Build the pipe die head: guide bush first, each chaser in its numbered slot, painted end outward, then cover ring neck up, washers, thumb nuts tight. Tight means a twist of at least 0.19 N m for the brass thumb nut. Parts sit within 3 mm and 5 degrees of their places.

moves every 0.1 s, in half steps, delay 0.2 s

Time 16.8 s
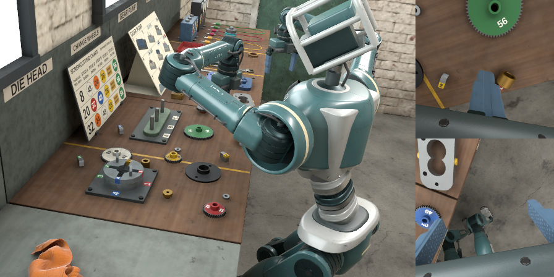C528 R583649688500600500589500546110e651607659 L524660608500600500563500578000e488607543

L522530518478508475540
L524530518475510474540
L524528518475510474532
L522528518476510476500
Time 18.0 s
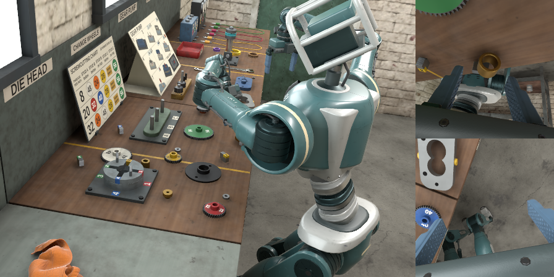C528 R583649688500600500589500546110e651607659 L538678619541575448578500562058e515630572

hold
hold
L512524486
L524546470
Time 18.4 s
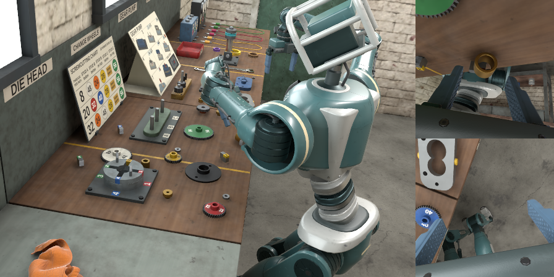C528 R583649688500600500589500546110e651607659 L538678619542574447578500563058e517630574

L526550463
L522540470500498500500
L517528480
L510518486
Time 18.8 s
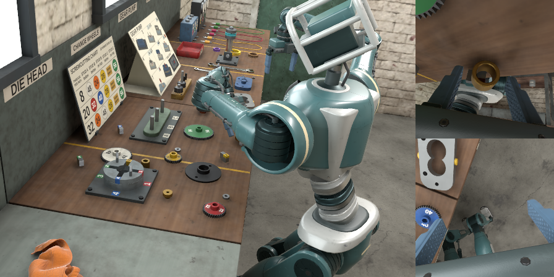C528 R583649688500600500589500546110e651607659 L543687613542574448578500563058e509633569

L504510492
hold
hold
hold
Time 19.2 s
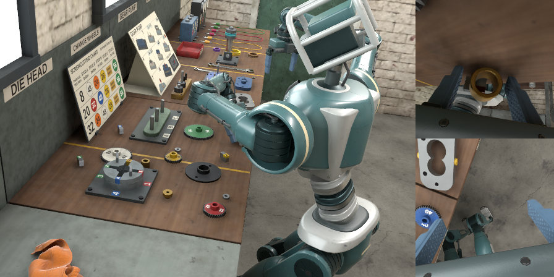C528 R583649688500600500589500546110e651607659 L545690611542574448578500563058e507634568

L501500502500500500460
L501500502500500500460
L500500500500500500460
L500500500500500500460
L500500500500500500462
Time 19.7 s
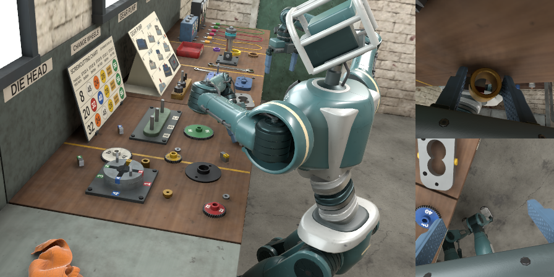C528 R583649688500600500589500546110e651607659 L545690611543574448578500563038e508634568

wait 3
L500490500
L500480500
L497468497506500505500
L492464494514500510500
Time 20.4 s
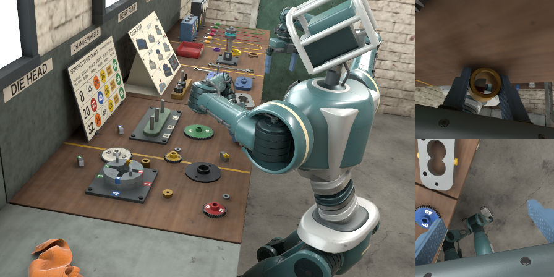C528 R583649688500600500589500546110e651607659 L545688611543574448578500563037e507633568

L484462490525500520500
L477466488534500527500e455426455
L472470484544500534500e453412443
L467478481550502539500
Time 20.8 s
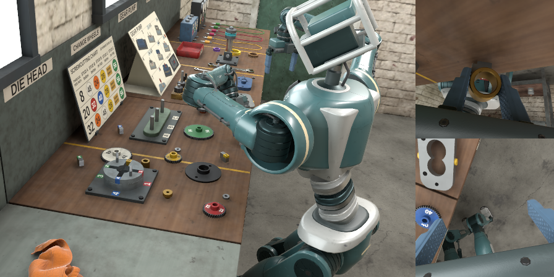C528 R583649688500600500589500546110e651607659 L543682610536582455578500563037e502626564

L464484480555502544500
L464490480555502544500
L464496480556500545500
L466504477556500545500
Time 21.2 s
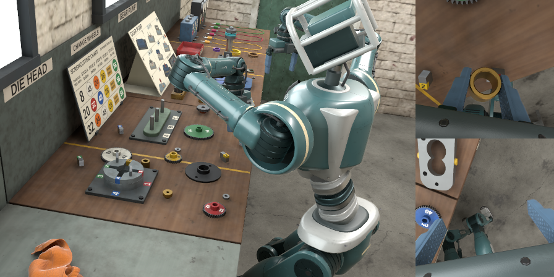C528 R583649688500600500589500546110e651607659 L536677607506600493578500563037e492605548

L468512478555502544500
L468516478553502542500
L469520482550502539500
L472524485544502534500
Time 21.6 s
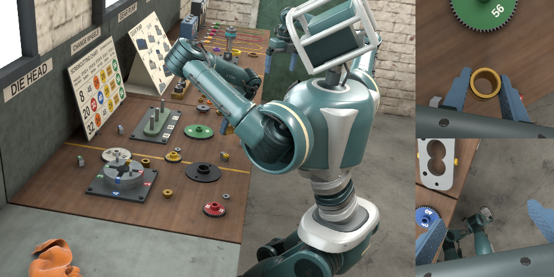C528 R583649688500600500589500546110e651607659 L529678603477593528577501563037e492595541

L482528491535500525500
L488528495524500516500
L496526499
L498524501503500503500
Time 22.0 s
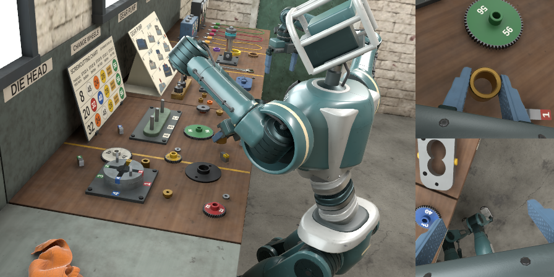C528 R583649688500600500589500546110e651607659 L524683600456572554578500563037e495597546

L500518500
L500512500
hold
hold
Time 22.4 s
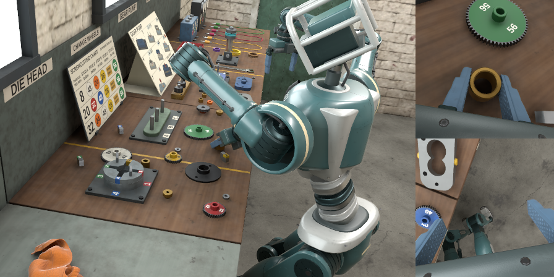C528 R583649688500600500589500546110e651607659 L523689599453567557578500563037e495602550

hold
L500502500500500500519
hold
hold
hold
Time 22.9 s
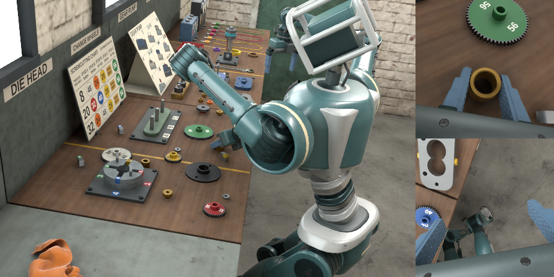C528 R583649688500600500589500546110e651607659 L523689599453567557578500563044e495602550

hold
hold
L500500500494500495500
L499498498484500488500
L499496496470500478500
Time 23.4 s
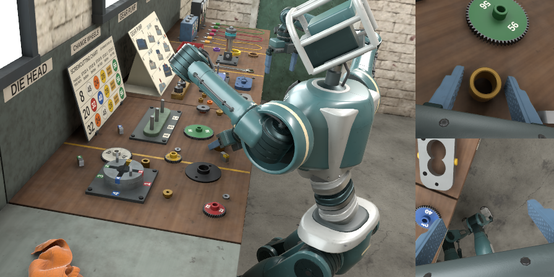C528 R583649688500600500589500546110e651607659 L523689599453568557578500563056e495602550

L501496496459498469500
L503494497453498462500
L504494499452498460500
L503494497455500462500
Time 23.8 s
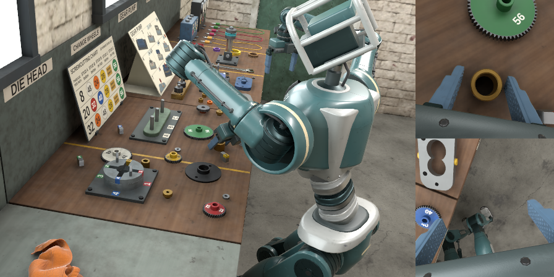C528 R583649688500600500589500546110e651607659 L523689599464583543577501563056e492598543

L505494496456500466500
L505496496464500471500
L505498496475500479500
L501500497486502488500
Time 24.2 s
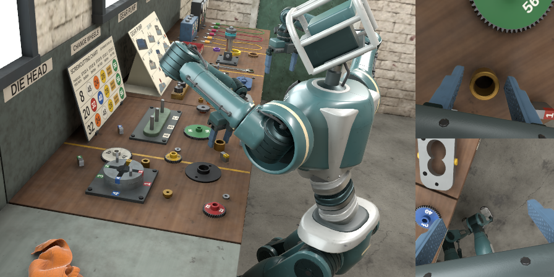C528 R583649688500600500589500546110e651607659 L524687598492599509577500564056e488600539

L499500498
L500500500498500501500
hold
hold
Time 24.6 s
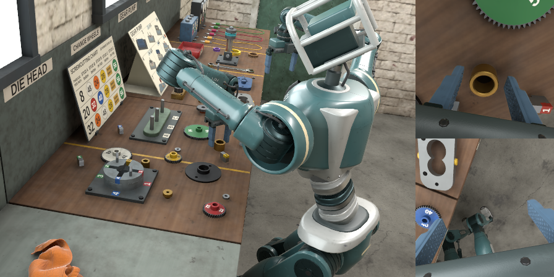C528 R583649688500600500589500546110e651607659 L524687598500600500578500563056e487603539

L503500495
L504498492
hold
hold
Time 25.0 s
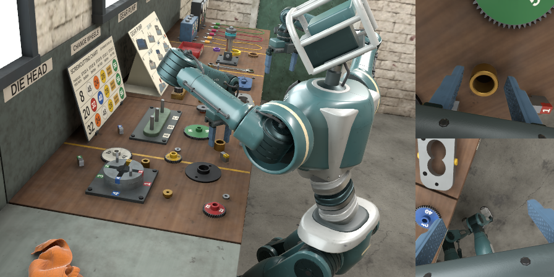C528 R583649688500600500589500546110e651607659 L524687598500600500578500563056e488602539

hold
L502500499500500500460
L502500499500500500460
L500500500500500500460
L500500500500500500460
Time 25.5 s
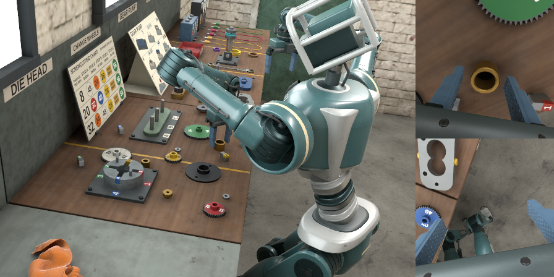C528 R583649688500600500589500546110e651607659 L525686597500600500578500563046e488602539

L500500500500500500462
hold
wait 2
L500478500
L497452499
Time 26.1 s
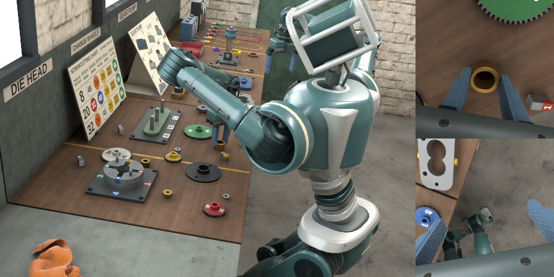C528 R583649688500600500589500546110e651607659 L525686597499600500578500563037e488602539

L489424491
L477410480e497458451
L460412464
L445426450
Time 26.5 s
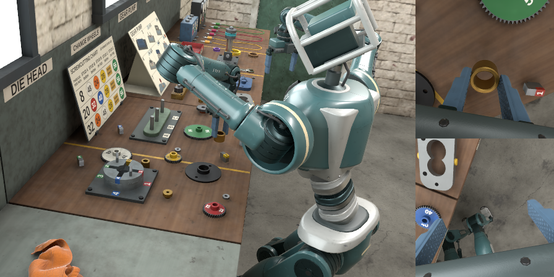C528 R583649688500600500589500546110e651607659 L522673595500600500578500563037e487596533

L430448438
L423464434
L419478429e481512405
L419488427e487514405
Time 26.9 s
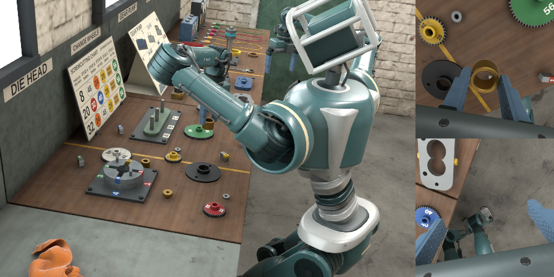C528 R583649688500600500589500546110e651607659 L509660583500600501578499563037e482594514

L419494427498500501500e491522409
L417498429e494528412
L417500429e497532417
L417498429e502532420
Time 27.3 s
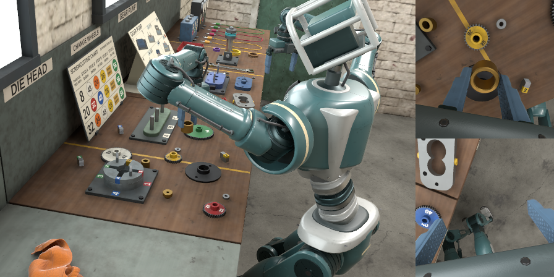C528 R583649688500600500589500546110e651607659 L492659568500600500578500563037e480599494

L417498427e506534425
L417500429e510534430
L417502427e512532438
L417504429
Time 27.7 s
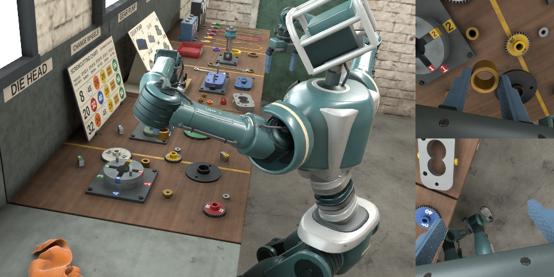C528 R583649688500600500589500546110e651607659 L477659554500600500578500563037e480604481

L418508431
L423516434
L442532449
L461544468
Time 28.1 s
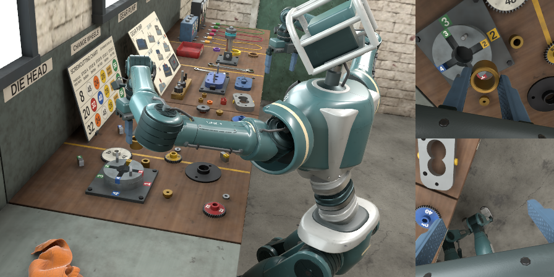C528 R583649688500600500589500546110e651607659 L458661537500600500578500563037e483613467

L481544487
L495536497
L500520500
L500506500
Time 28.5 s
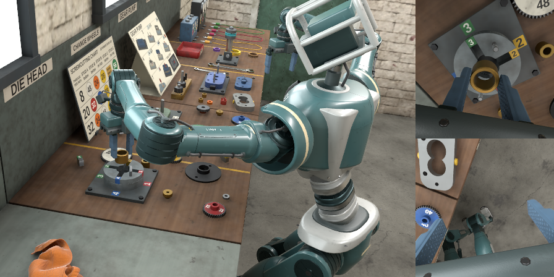C528 R583649688500600500589500546110e651607659 L453670533500600500578500563037e484617465

hold
hold
L509510501
L513520500
L510520499
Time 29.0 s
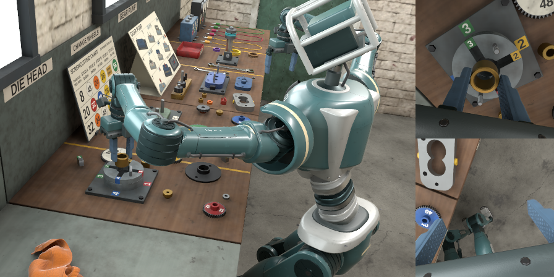C528 R583649688500600500589500546110e651607659 L453672533500600500578500563037e484618465

L504510501e501498497
L501506502e501492502
L501506502
L500510500
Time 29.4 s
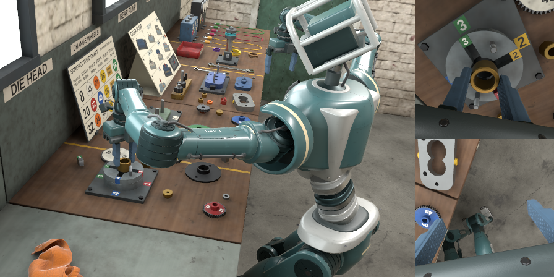C528 R583649688500600500589500546110e651607659 L454675533500600500578500563037e484618464

L502512499
L502512499
L500512500
L500514500
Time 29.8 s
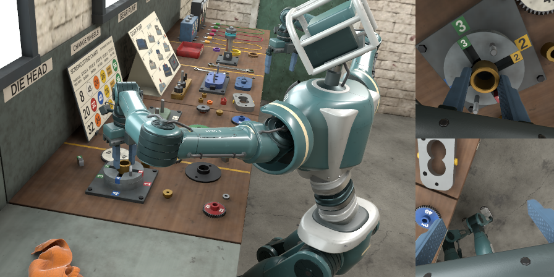C528 R583649688500600500589500546110e651607659 L454677533499600500578501563037e484618464

L500512500
L502508499
hold
hold
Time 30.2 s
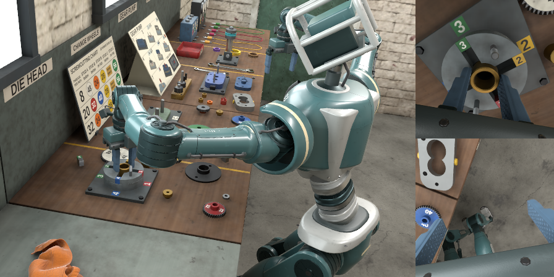C528 R583649688500600500589500546110e651607659 L454679532499600500577501563037e484619464

L503504501499500498510
L503504501499500498509
L503504501
hold
hold
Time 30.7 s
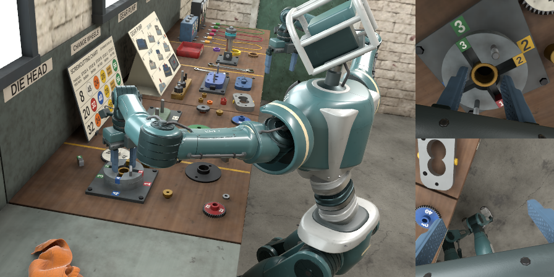C528 R583649688500600500589500546110e651607659 L454679532500600500577500563046e484619464

hold
L503478501
L505454503
L518440511
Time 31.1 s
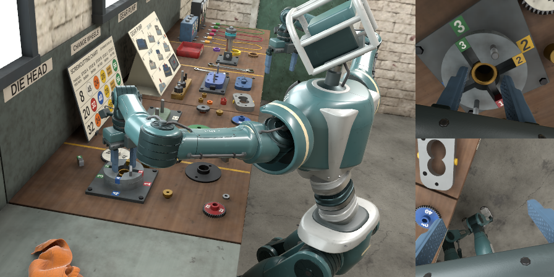C528 R583649688500600500589500546110e651607659 L454679532500600500578500563046e484619464

L538442522
L564456537
L585472551e493470525
L597486558e490466535
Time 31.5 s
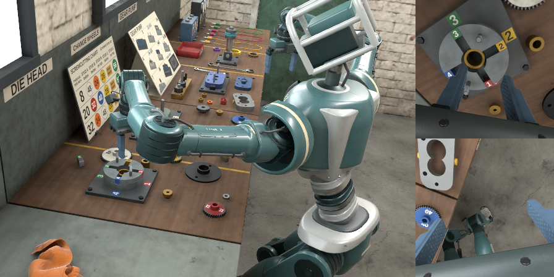C528 R583649688500600500589500546110e651607659 L460667536500600500578500563046e484616465

L599494557e488466543
L600498559e487466552
L600500559502498499500e488462562
L600502559e491458572
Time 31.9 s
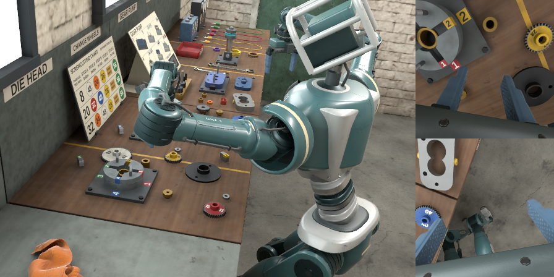C528 R583649688500600500589500546110e651607659 L482664550500600499578501563046e481608475

L600502559
L598504560
L598506560
L597514558e509468604
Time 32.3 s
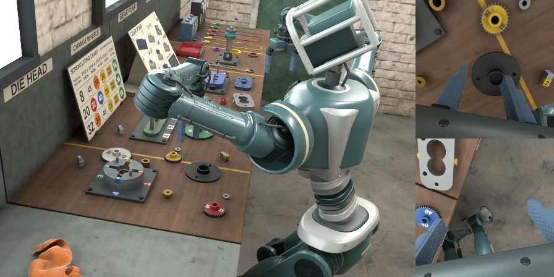C528 R583649688500600500589500546110e651607659 L503665562499600500577501564046e480599492

L595522556e520470611
L584534554e520482605
L568546544
L544548528
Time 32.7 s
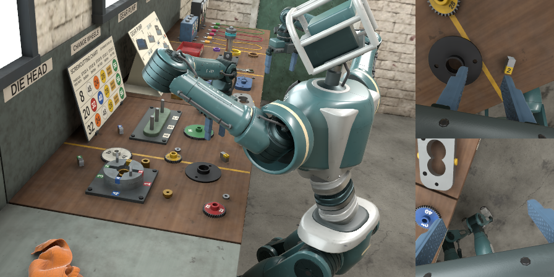C528 R583649688500600500589500546110e651607659 L523669574499600500577501564046e483593514

L521538512
L506522505
hold
hold
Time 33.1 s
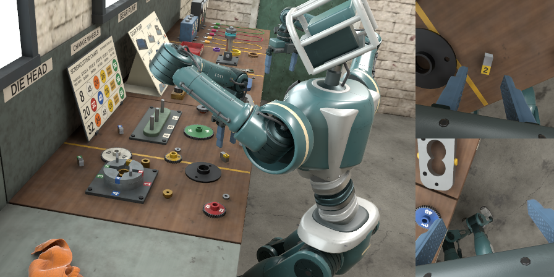C528 R583649688500600500589500546110e651607659 L529677578500600500577500564046e484595524

hold
L501516502500498500482
L499532504
L499540504
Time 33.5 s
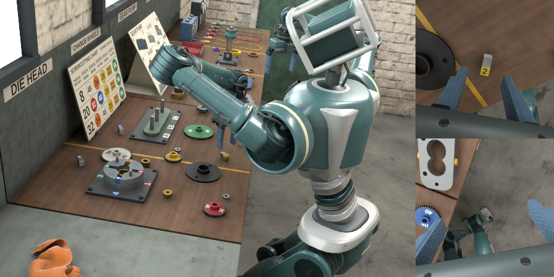C528 R583649688500600500589500546110e651607659 L529678578500600500577500564041e484596524

L501538502499500498500
L500530500e500510513
L500522500
L501512502
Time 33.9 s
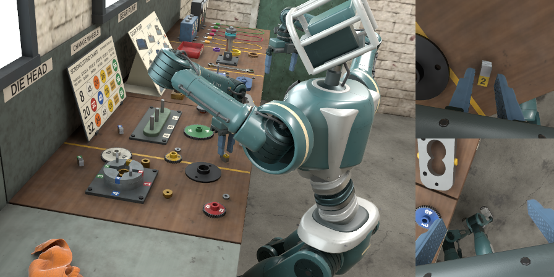C528 R583649688500600500589500546110e651607659 L529686579500600500576500565028e483600528

hold
L500500500
hold
L500498500500500500472
hold
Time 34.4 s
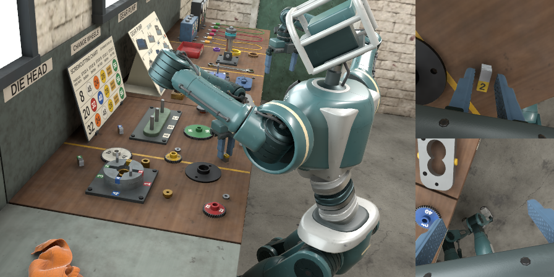C528 R583649688500600500589500546110e651607659 L529687579500600500576500565028e483600528

hold
hold
hold
hold
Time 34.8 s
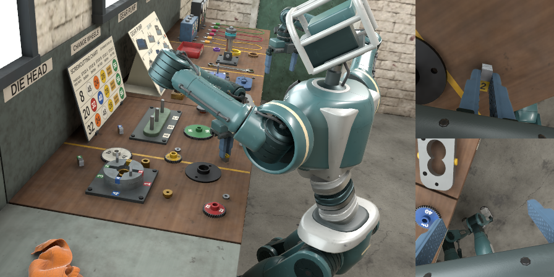C528 R583649688500600500589500546110e651607659 L529687579500600500576500565012e483600528

L500478500500494500500
L497454499500486500500
L490430495501464502500
L477418488501446502500
L460418479500434500500e507458427
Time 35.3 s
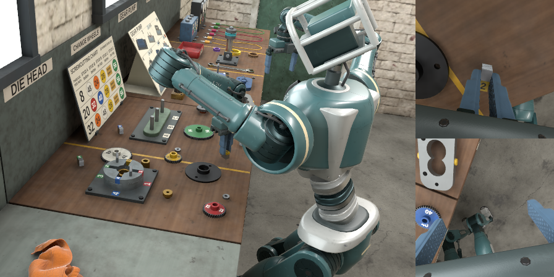C528 R583649688500600500589500546110e651607659 L528681579500600500572500570012e484596524

L442430470500432500500e504468417
L430448463500434500500e498484413
L422460459500434500500e496498413
L417474456500434500500e497508415
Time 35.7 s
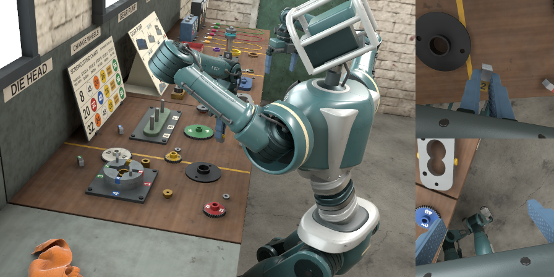C528 R583649688500600500589500546110e651607659 L519665574500600500532500595012e484589508

L416484457501434502500e499512423
L413492456501434502500e501516429
L413496456501434502500
L413498456500434500500
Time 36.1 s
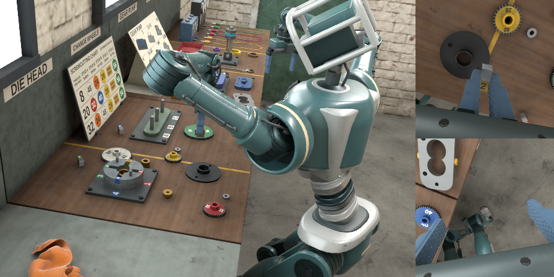C528 R583649688500600500589500546110e651607659 L502660564500600500485500599012e484592491

L413500456500434500500e495540445
L413500456501434502500e495544451
L413502456499434503500e493548458
L413504456498436501500
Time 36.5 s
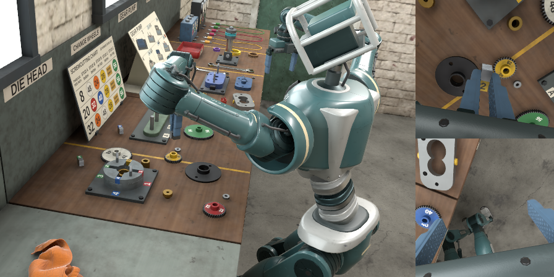C528 R583649688500600500589500546110e651607659 L483660554501600501440500580012e483600478

L413508456500434500500
L416514457501436502500e500534473
L423522461501440502500e498534480
L446540473501452502500
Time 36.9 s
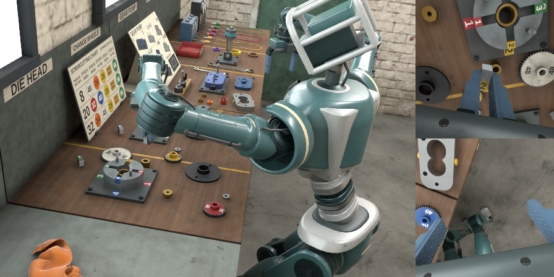C528 R583649688500600500589500546110e651607659 L465661545501600500410501544012e483608471

L468552485501468502500
L488550495500484500500
L496538499e495524497
L501522502
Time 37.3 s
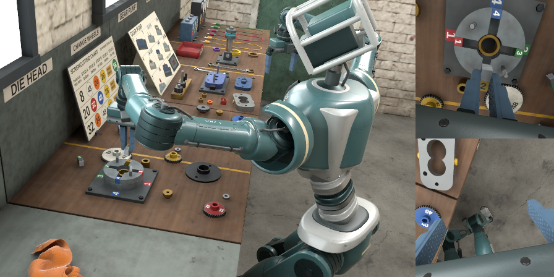C528 R583649688500600500589500546110e651607659 L455670539500600500401500514012e482612470

hold
hold
hold
hold
